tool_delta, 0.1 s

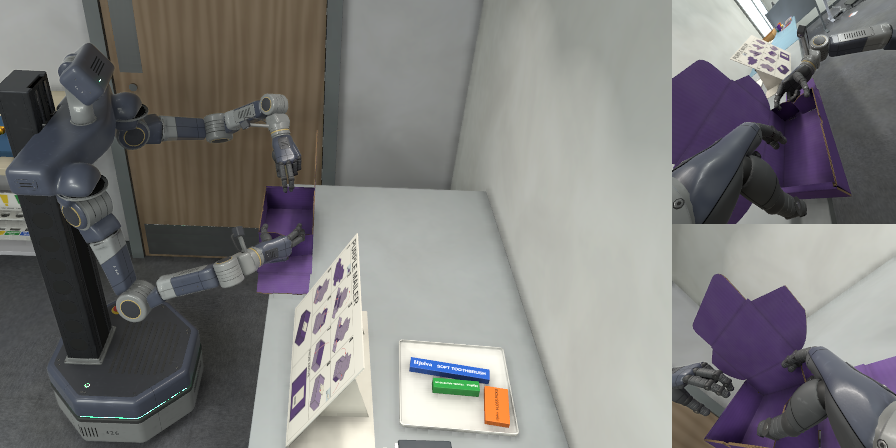R -112 1117 1467, 8 14 99, 99 -8 -7, 84, tips 21 -2 125, 24 97 126, 9 97 125, -9 40 65, -22 39 59. L -121 1079 1666, 6 100 -7, -34 9 94, 84, tips 15 3 124, 24 -96 125, 6 -96 125, -10 -40 66, -21 -39 59. Base. Camera 2001, 2 60 80, 100 -4 0

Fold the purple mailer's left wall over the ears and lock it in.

R494500502500500501502t494499500i500499500m497500500l500500500 L500475502495501486499t500500500i500500500m500500500r500500500l500500499 B500500500
